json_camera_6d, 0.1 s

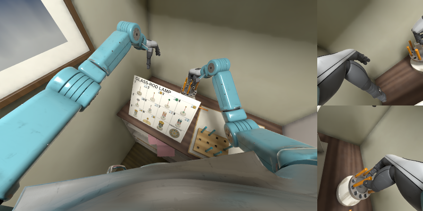R 203 -136 666, -1 55 83, -32 -79 52, 1, tips 15 35 124, 16 56 125, 7 45 63. L -29 -259 602, 10 47 88, -47 80 -38, 96, tips 15 12 123, 21 -106 124, 4 -106 125. Base. Camera 701, 0 -57 -82
{"right": {"position": [0.203, -0.136, 0.666], "rotation": [-0.947, 0.260, -0.186, -0.320, -0.792, 0.521], "gripper": 0.001, "thumb": [0.015, 0.035, 0.124], "index": [0.016, 0.056, 0.125], "middle": [0.007, 0.045, 0.063]}, "left": {"position": [-0.029, -0.259, 0.602], "rotation": [0.880, 0.372, -0.296, -0.465, 0.801, -0.377], "gripper": 0.096, "thumb": [0.015, 0.012, 0.123], "index": [0.021, -0.106, 0.124], "middle": [0.004, -0.106, 0.125]}, "base": [0.000, 0.000, 0.000]}

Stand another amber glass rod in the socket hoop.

{"right": {"position": [0.203, -0.134, 0.669], "rotation": [-0.947, 0.263, -0.183, -0.320, -0.783, 0.533], "gripper": 0.000, "thumb": [0.017, 0.048, 0.119], "index": [0.019, 0.044, 0.120], "middle": [0.007, 0.045, 0.063]}, "left": {"position": [-0.029, -0.259, 0.602], "rotation": [0.880, 0.372, -0.296, -0.465, 0.801, -0.377], "gripper": 0.096, "thumb": [0.015, 0.012, 0.123], "index": [0.021, -0.106, 0.124], "middle": [0.004, -0.106, 0.125]}, "base": [0.000, 0.000, 0.000]}
